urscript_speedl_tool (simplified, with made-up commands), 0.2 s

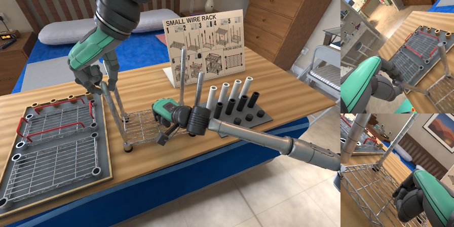R -53 450 389, -25 92 31, -59 -40 70, 0, tips 21 44 80, 17 50 125, 6 44 74, -10 40 66, -22 38 60. L -153 222 295, 0 100 -1, 100 0 9, 8, tips 15 -34 124, 24 -54 125, 6 -60 125, -10 -42 58, -22 -41 53. Base. Head 6 39. Camera 683, -1 73 68, 100 1 0

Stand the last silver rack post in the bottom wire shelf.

right: speedl(in_tool([0.000, 0.000, 0.000, 0.00, 0.00, 0.00]), a=5)
right: rq_move(255)
right: set_thumb([0.000, 0.000, 0.000])
right: set_index([0.000, 0.000, 0.000])
right: set_middle([0.000, 0.000, 0.000])
right: set_ring([0.000, 0.000, 0.000])
right: set_little([0.000, 0.000, 0.000])
left: speedl(in_tool([0.002, 0.001, 0.010, 0.02, 0.01, 0.00]), a=5)
left: rq_move(255)
left: set_thumb([0.000, 0.000, 0.000])
left: set_index([0.000, 0.000, 0.000])
left: set_middle([0.000, 0.000, 0.000])
left: set_ring([0.000, 0.000, 0.000])
left: set_little([0.000, 0.000, 0.000])
set_base([0.000, 0.000, 0.00])
set_head([0.00, 0.00])
